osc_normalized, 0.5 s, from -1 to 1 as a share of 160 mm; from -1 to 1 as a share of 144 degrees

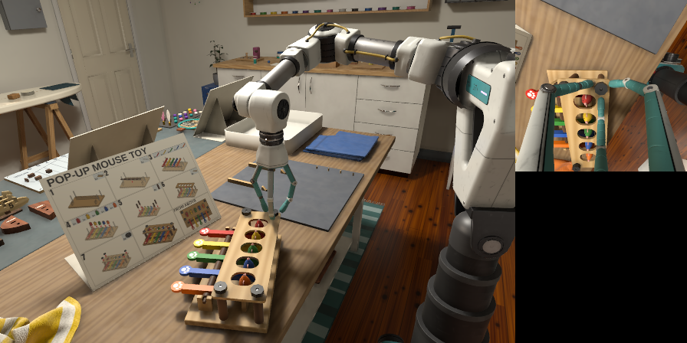R 473 -78 110, 0 0 -100, -91 42 0, 36, tips 0 -25 200, 21 12 199, -21 12 199. Base. Camera 313 690 612, 23 -87 -44, -97 -23 -4

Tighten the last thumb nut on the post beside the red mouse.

[0.001, 0.001, 0.004, 0.002, 0.001, 0.443, 0.59, 0.000, 0.000, 0.000, 0.000, 0.000, 0.000, 0.000, 0.000, 0.000, 0.000, 0.000, 0.000]
